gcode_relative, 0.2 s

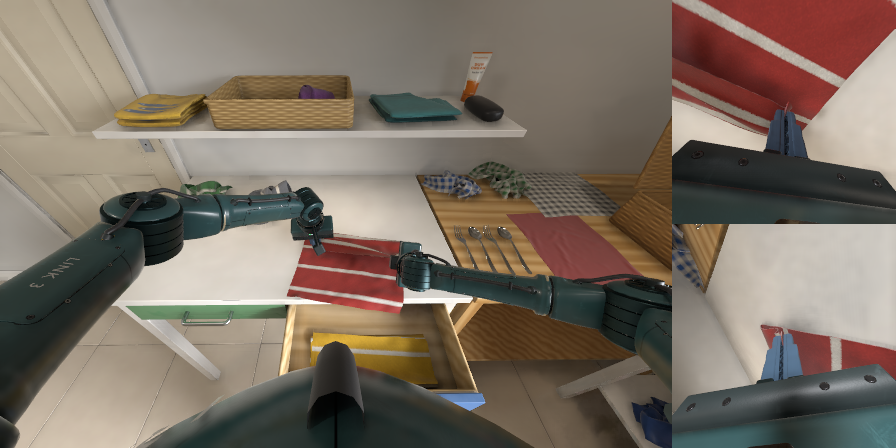R 553 -195 854, 72 -13 -68, -67 10 -73, 2. L 606 60 861, 28 -3 -96, -6 100 -5, 2. Base. Head 0 43. Camera 112 0 1404, 73 0 -68, 0 -100 0

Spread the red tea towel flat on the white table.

T1 G91 G1 X-3.9 Y0.5 Z0.3 A0.0 B0.0 C0.0 S0.0
T2 G91 G1 X-3.6 Y-0.6 Z-0.9 A0.1 B0.6 C-0.9 S0.0
